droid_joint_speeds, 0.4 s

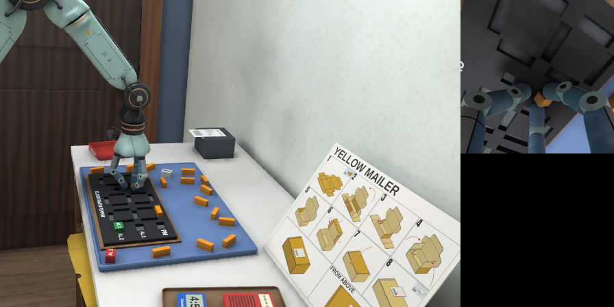R joints -16 16 116 -4 38 7, 389 116 891, 0 1 -100, 98 20 0, 17, tips 0 -17 146, 14 8 146, -15 8 146. Torso joints 227. Base. Camera 417 -1121 1463, 18 92 -35, 98 -15 10

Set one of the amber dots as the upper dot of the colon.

[0.00, 0.00, 0.00, 0.00, 0.00, 0.00, 1.00, 0.000, 0.010, -0.004, -0.011, -0.007, -0.008, 0.012, -0.007, -0.004, 0.000, 0.000, 0.000, 0.000]
